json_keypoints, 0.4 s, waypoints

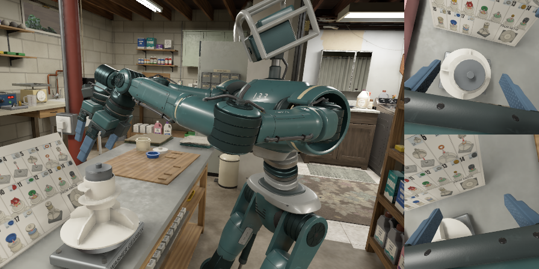R 583 -238 292, 25 -24 -94, -68 -73 0, 109. L 574 -17 297, 39 -30 -87, -61 -79 0, 104. Base. Camera 591 702 507, -40 -89 -22, -92 40 5
{"right": {"points": [553.1, -209.9, 404.9, 627.4, -191.4, 292.2, 539.2, -285.5, 292.4]}, "left": {"points": [527.3, 19.8, 401.5, 536.3, -65.7, 297.3, 612.2, 32.5, 297.2]}, "base": [0.0, 0.0, 0.000]}

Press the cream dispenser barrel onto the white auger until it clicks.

{"right": {"points": [553.0, -209.9, 404.7, 627.3, -191.4, 292.1, 539.1, -285.5, 292.3]}, "left": {"points": [527.5, 19.8, 401.4, 536.3, -65.7, 297.2, 612.4, 32.5, 297.1]}, "base": [0.0, -3.7, -0.010]}
